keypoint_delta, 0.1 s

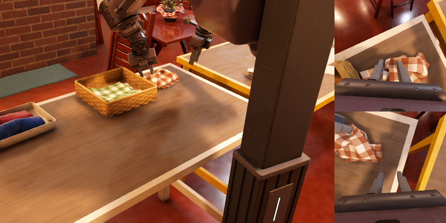R 138 579 1451, -21 97 11, 47 0 88, 34. L -59 631 1413, 16 87 47, 97 -24 10, 33. Base. Camera 666, 2 50 87, 100 -4 0

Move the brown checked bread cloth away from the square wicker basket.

R500500500 L501499500493502499505499500 B500500500
